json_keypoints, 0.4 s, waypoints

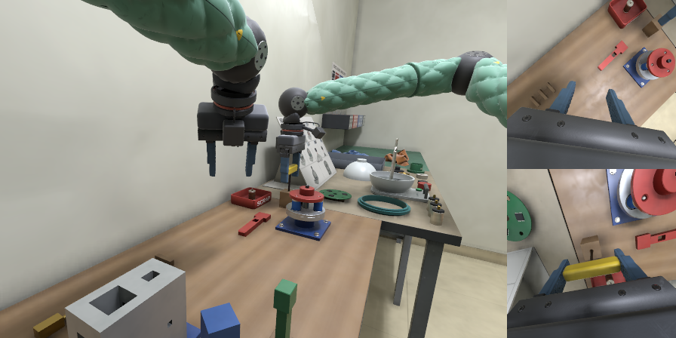R 696 -422 99, -1 0 -100, -5 100 0, 79. L 678 -98 176, 26 -33 -91, -78 -63 0, 56. Camera 393 293 283, 50 -84 -22, -85 -52 4
{"right": {"points": [697.1, -421.3, 219.1, 698.3, -471.1, 99.2, 693.0, -372.0, 99.1]}, "left": {"points": [646.8, -58.8, 285.3, 648.5, -122.2, 176.6, 707.9, -74.7, 176.4]}}

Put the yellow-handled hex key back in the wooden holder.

{"right": {"points": [697.1, -421.4, 208.0, 697.8, -466.1, 88.0, 693.0, -376.9, 88.0]}, "left": {"points": [646.9, -58.3, 285.7, 648.3, -121.7, 176.9, 708.0, -74.6, 176.8]}}
